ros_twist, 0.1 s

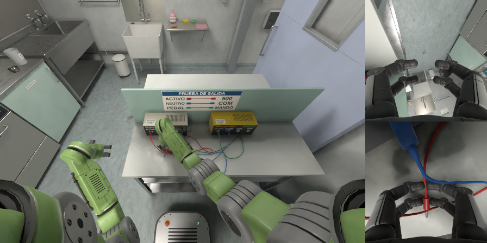R 510 92 -3, 1 0 -100, -36 -93 0, 0, tips 18 -9 130, 18 8 130, -18 13 129, -18 -13 129. L 429 433 159, 48 31 -82, -8 95 31, 30, tips 18 23 131, 18 -23 130, -18 -23 131, -18 23 131. Base. Head 0 52. Camera 107 2 805, 61 0 -79, 0 -100 0

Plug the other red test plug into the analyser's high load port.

right_twist: {linear: {x: 0.003, y: 0.001, z: -0.002}, angular: {x: 0.00, y: 0.00, z: 0.00}}
right_gripper: {position: 0.000}
right_thumb: {thumb_x: 0.000, thumb_y: 0.062, thumb_z: -0.071}
right_index: {index_x: 0.000, index_y: -0.075, index_z: -0.121}
right_middle: {middle_x: 0.000, middle_y: -0.065, middle_z: -0.110}
right_ring: {ring_x: 0.000, ring_y: 0.066, ring_z: -0.110}
left_twist: {linear: {x: 0.000, y: 0.000, z: 0.000}, angular: {x: 0.00, y: 0.00, z: 0.00}}
left_gripper: {position: 0.030}
left_thumb: {thumb_x: 0.000, thumb_y: 0.000, thumb_z: 0.000}
left_index: {index_x: 0.000, index_y: 0.000, index_z: 0.000}
left_middle: {middle_x: 0.000, middle_y: 0.000, middle_z: 0.000}
left_ring: {ring_x: 0.000, ring_y: 0.000, ring_z: 0.000}
cmd_vel: {linear: {x: 0.000, y: 0.000}, angular: {z: 0.00}}
head: {pan: 0.00, tilt: 0.00}
